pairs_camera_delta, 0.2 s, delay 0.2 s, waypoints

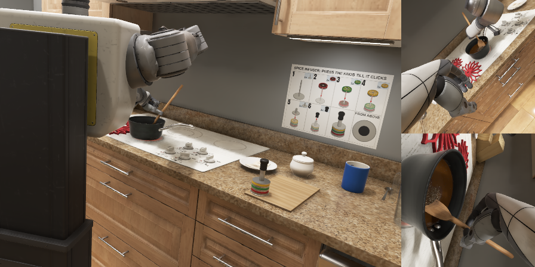R -185 -95 1526, 75 49 44, -34 -27 90, 0, tips 18 39 122, 19 61 123, 7 49 68, -11 47 60. L -614 -192 1381, -10 96 25, -82 6 -57, 32, tips 15 -27 134, 25 -75 135, 7 -75 135, -12 -75 132. Base. Camera 424, 10 -96 -25

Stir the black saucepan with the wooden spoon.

R: position x=+20 y=-10 z=+49 rotation rx=+0.0 ry=+0.6 rz=-0.6 thumb thumb_x=-2 thumb_y=+6 thumb_z=-2 index index_x=+1 index_y=-5 index_z=-3 middle middle_x=+0 middle_y=-1 middle_z=+1 ring ring_x=+0 ring_y=+0 ring_z=+0 | L: position x=+0 y=+0 z=+0 rotation rx=-0.2 ry=+0.3 rz=-0.1 grip=-1 thumb thumb_x=+0 thumb_y=+0 thumb_z=+0 | base forward=+0 left=+1 turn_left=+0.0
